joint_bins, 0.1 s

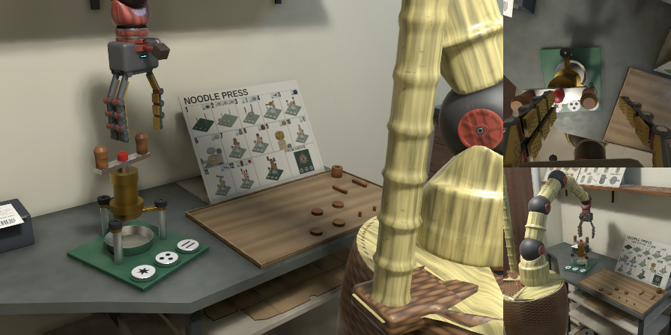R joints -32 25 22 73 0 60 1, 602 352 1069, 0 -1 -100, 51 -86 0, 94. Torso joints 264. Base. Camera -429 566 1372, 85 -39 -35, -41 -91 1

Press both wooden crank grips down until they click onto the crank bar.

124 128 128 127 128 129 132 182 128 128 128 128
